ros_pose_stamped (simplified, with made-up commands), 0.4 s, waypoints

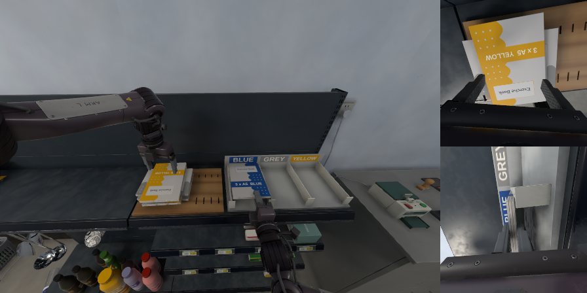R 496 -162 1105, 100 -1 -7, -7 0 -100, 11. L 586 211 1179, 0 0 -100, -24 -97 0, 100. Base. Camera 145 -4 1595, 81 -4 -58, -4 -100 0
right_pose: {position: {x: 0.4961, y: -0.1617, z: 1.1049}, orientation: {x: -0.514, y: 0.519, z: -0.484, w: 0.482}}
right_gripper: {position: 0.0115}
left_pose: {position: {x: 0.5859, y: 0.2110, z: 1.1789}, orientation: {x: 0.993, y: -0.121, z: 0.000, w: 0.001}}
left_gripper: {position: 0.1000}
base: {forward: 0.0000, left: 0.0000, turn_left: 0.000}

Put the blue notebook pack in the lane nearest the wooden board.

right_pose: {position: {x: 0.4955, y: -0.1615, z: 1.0797}, orientation: {x: -0.512, y: 0.517, z: -0.486, w: 0.484}}
right_gripper: {position: 0.0000}
left_pose: {position: {x: 0.5847, y: 0.2107, z: 1.1792}, orientation: {x: 0.954, y: 0.300, z: 0.000, w: 0.000}}
